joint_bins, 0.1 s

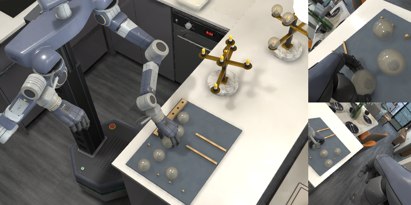R joints 90 90 -36 107 101 -105 12, 342 -373 411, 0 0 -100, 99 15 0, 24, tips 15 20 125, 15 74 126, 6 44 75, -10 40 66, -21 40 59. L joints -4 60 -77 65 24 -71 66, 557 -102 47, 0 1 -100, -99 12 0, 54, tips 15 -11 124, 24 -80 125, 7 -80 125, -10 -42 56, -22 -42 51. Torso joints 702. Base. Camera 1058 -888 1614, -34 49 -80, 87 49 -8

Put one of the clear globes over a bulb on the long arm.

128 128 128 128 128 128 128 63 128 128 128 128 128 128 128 128 128 128 128 128 128 128 128 129 130 130 131 129 125 127 105 128 128 128 128 128 128 128 128 128 128 128 128 128 128 128 128 128 128 128
